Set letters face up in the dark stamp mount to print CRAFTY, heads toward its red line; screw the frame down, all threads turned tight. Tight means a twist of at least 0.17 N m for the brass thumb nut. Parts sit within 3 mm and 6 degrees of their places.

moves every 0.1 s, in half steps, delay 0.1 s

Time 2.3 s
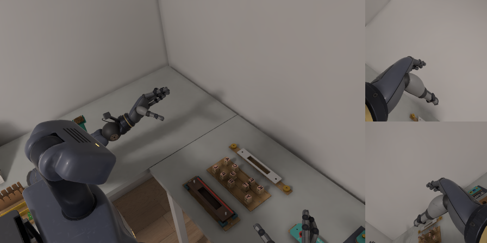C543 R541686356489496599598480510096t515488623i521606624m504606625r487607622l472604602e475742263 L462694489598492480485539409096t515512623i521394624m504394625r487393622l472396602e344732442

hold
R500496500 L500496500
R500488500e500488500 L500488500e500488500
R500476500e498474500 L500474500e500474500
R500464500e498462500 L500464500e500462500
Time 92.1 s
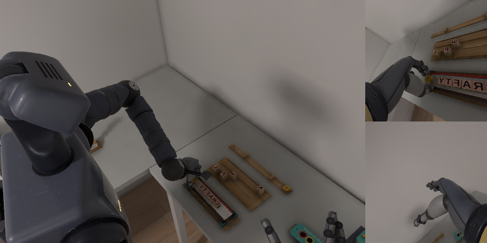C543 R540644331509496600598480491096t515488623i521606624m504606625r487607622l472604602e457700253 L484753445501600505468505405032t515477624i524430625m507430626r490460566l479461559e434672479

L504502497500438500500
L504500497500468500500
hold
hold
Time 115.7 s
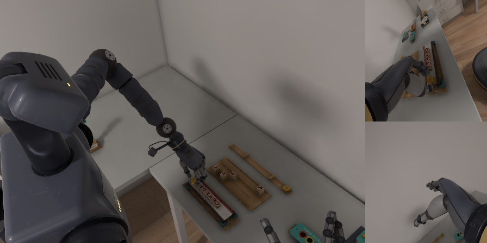C543 R539644331509496600598480491096t515488623i521606624m504606625r487607622l472604602e457700253 L484751445505600497421506561030t515476624i523430626m506430626r490460566l479461559e419645490

L498500500502472502500
L498502500502472502500e508498498
L500500500500470500500
L500500498500464500500e490510502
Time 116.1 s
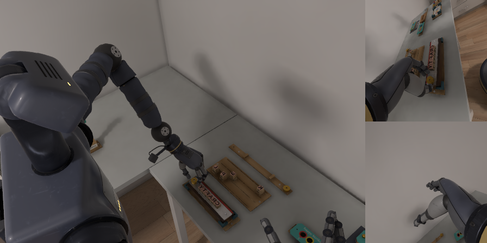C543 R539644332509497600598480491096t515488623i521606624m504606625r487607622l472604602e457700253 L484751445505600498411505545030t515476624i523430626m506430626r490460566l479461559e423642490

L500500498500438498500e478534501
L500502498500406498500e467568497
L498508498500390500500e475596487
L496514501500386502500e507600476
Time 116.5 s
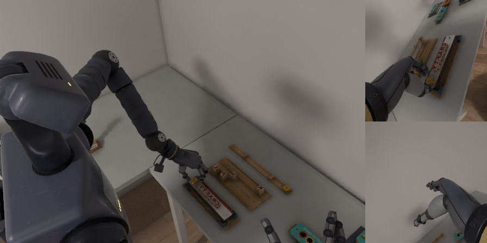C543 R540644332509496600598480491096t515488623i521606624m504606625r487607622l472604602e457700253 L485751445506600500400506498030t515476624i523430626m506430626r490460566l479461559e419650490

L498510500500386500500e544588466
L504504497500386498500e565576460
L505502497500386498500
L504500497502390500500e565564449
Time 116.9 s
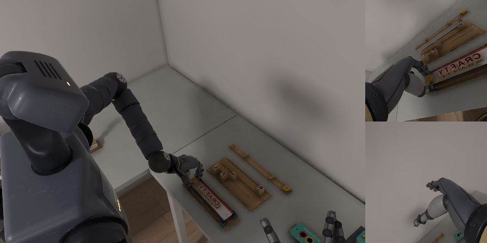C543 R539644332509497600598480491096t515488623i521606624m504606625r487607622l472604602e457700253 L484753445504600503435505424030t515476624i523430626m506430626r490460566l479461559e425668483

L504500497502400500500e558546455
L505498497502416500500
L504500499500448500500
L502502500500476500500
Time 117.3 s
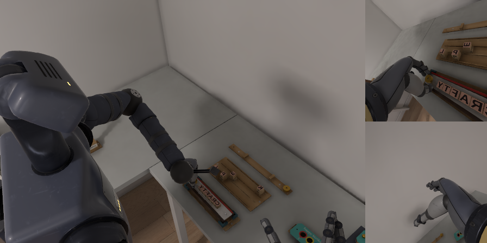C543 R540644331509497600598480491096t515488623i521606624m504606625r487607622l472604602e457700253 L484753445500600505502505400030t515476624i523430626m506430626r490460566l479461559e436679474

L500500500
hold
hold
hold
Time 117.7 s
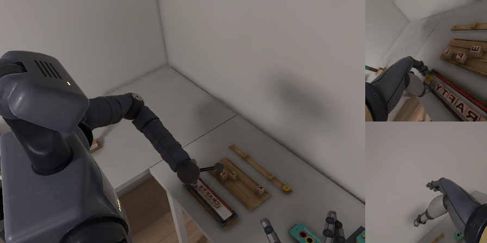C543 R539644332509496600598480491096t515488623i521606624m504606625r487607622l472604602e457700253 L484754445500600505513505401030t515476624i523430626m506430626r490460566l479461559e437681472

Lt500496501i500507500m500506500
hold
Lt500496500i500507499m500506499
Lt500494499i500501499m500506499
Lt500494500i500501499m500505500
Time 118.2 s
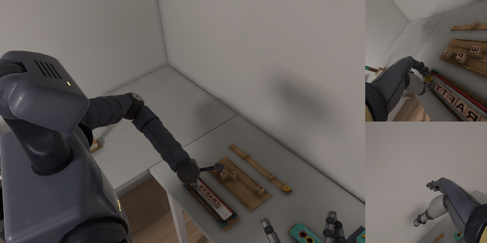C543 R540644331509496600598480491096t515488623i521606624m504606625r487607622l472604602e457700253 L484753445500600505512505401022t515472625i524435626m506436625r490460566l479461559e437681473

Lt500496500m499500500
Lt501498499i500504499m500501499
Lt501494498i499507499m500504498r500500498l500499498
Lt501491497i499508498m500506497r500500497l500500497
hold
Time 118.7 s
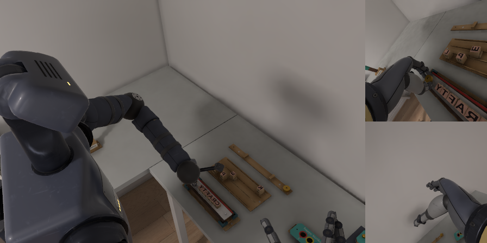C543 R540644331509496600598480491096t515488623i521606624m504606625r487607622l472604602e457700253 L484754445500600505512505401018t515469624i524435626m506437625r490460566l479461559e437681472

L502500500500514500500t501490497i499508498m500506498r500500497l501500497
L500500500500540500500r500500497e492478518
L500500500500568500500r500500497l501499498
L500500500500590500500r500500497l500500498e466450542
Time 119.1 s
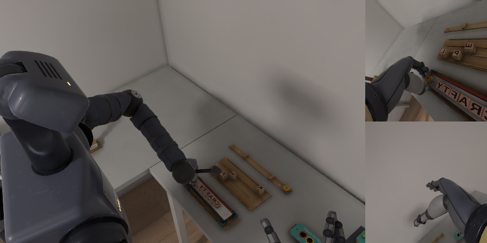C543 R540644331509496600598480491096t515488623i521606624m504606625r487607622l472604602e457700253 L484754445501600505493506400016t515469624i524436626m506439625r490460561l479461555e436679474

L498500500500602500500
L498500500500606500500r500499497l500500498e440436547
L500498500500606500500
L500498500500606500500
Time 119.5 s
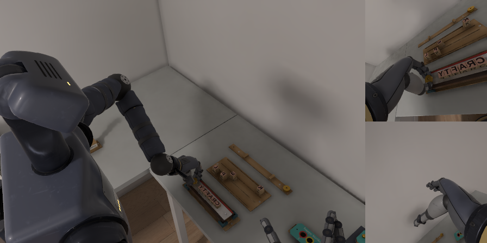C543 R539644332509496600598480491096t515488623i521606624m504606625r487607622l472604602e457700253 L484754445504600504434506425016t515469624i524437626m506439625r491460559l479460553e427667483

L500500500498608500500t501489497m500504498r499499499l500499499
L500500502498608500500
L500500502498606500500e472456512
L502500500498606500500r500499499l500499499
